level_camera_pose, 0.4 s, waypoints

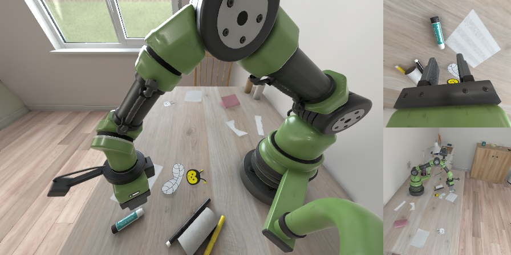R -135 319 119, -12 99 -6, -54 -1 84, 40. Camera 412, 0 68 74, 100 0 0
R466580280488599494446499584040

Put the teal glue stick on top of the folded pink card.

R462587269487599491445500583040
